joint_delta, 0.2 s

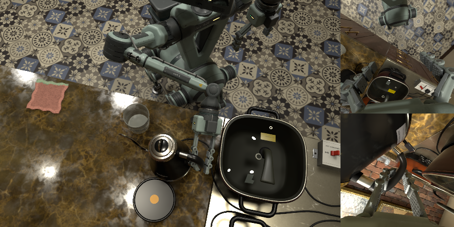R joints -28 135 38 103 62 -75 75, 666 -407 1062, 70 -58 -41, 53 81 -25, 29. L joints 160 1 -120 62 -18 108 -128, 406 -47 1175, 0 0 -100, 0 100 0, 116. Torso joints 214. Camera 766 -582 1895, -34 21 -92, 51 86 0

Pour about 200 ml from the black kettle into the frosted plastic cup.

R477525565528518376573471 L502502500503500499500500
